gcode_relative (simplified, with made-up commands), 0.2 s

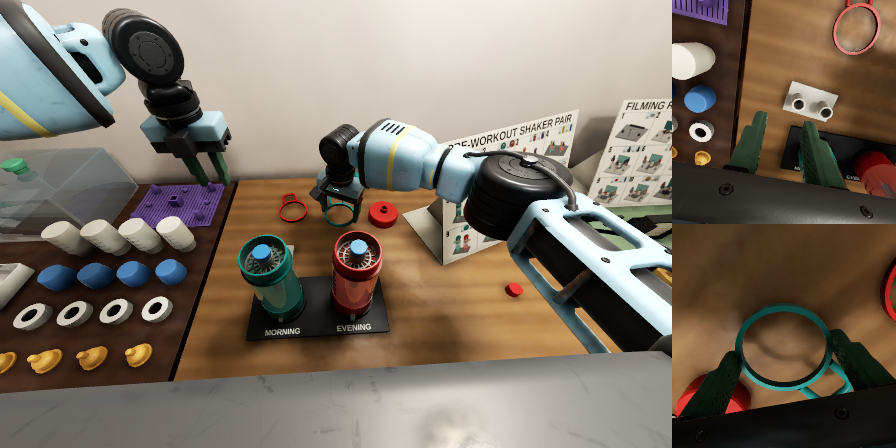R 602 -39 48, 0 0 -100, 48 88 0, 85. L 539 217 231, 0 0 -100, -1 -100 0, 33. Base. Camera 176 -4 517, 63 -4 -77, -6 -100 0

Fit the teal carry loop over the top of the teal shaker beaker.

T1 G91 G1 X-6.1 Y4.2 Z41.4 A0.0 B-0.2 C7.1 S75.4
